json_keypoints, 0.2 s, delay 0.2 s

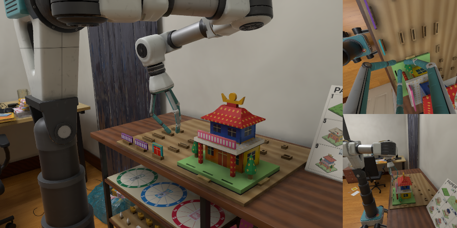R 394 -33 127, 18 -16 -97, 70 -68 24, 26, tips 0 -19 200, 17 10 200, -17 10 200. Base. Camera -213 -733 432, 63 74 -26, 75 -65 -4
{"arm": {"points": [371.9, -13.5, 243.3, 377.5, -17.4, 121.3, 409.8, -48.7, 132.6], "thumb": [0.0, -19.0, 199.7], "index": [17.5, 9.9, 199.8], "middle": [-17.1, 9.7, 199.8]}, "base": [0.0, 0.0, 0.000]}

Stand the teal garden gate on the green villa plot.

{"arm": {"points": [336.9, 16.5, 246.7, 342.1, 16.1, 124.9, 382.8, 7.9, 134.1], "thumb": [0.0, -18.0, 199.7], "index": [15.5, 8.9, 199.8], "middle": [-15.1, 8.7, 199.8]}}
